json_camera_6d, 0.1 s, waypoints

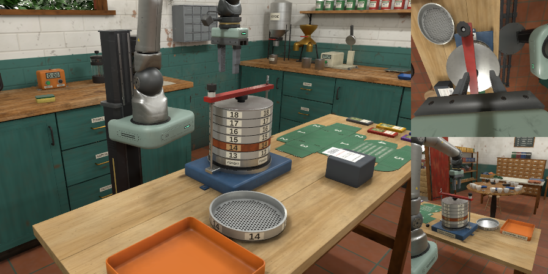R 72 -211 1049, 0 94 34, -69 -24 68, 46. Base. Camera 512, 0 -94 -34
{"arm": {"position": [0.072, -0.211, 1.049], "rotation": [-0.722, 0.238, -0.650, -0.692, -0.242, 0.680], "gripper": 0.046}, "base": [0.000, 0.000, 0.000]}

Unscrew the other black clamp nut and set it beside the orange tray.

{"arm": {"position": [0.022, -0.189, 0.972], "rotation": [-0.885, 0.156, -0.440, -0.467, -0.295, 0.834], "gripper": 0.046}, "base": [0.000, 0.000, 0.000]}
